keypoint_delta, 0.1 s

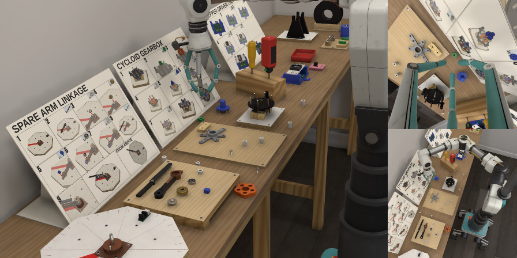R -15 662 1622, 1 100 -1, 11 0 99, 36, tips 0 -24 200, 21 12 200, -21 12 200. Camera 770, -3 44 90, 100 6 0

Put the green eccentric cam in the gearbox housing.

R492537504530501506466501493t500500500i500500500m500500500
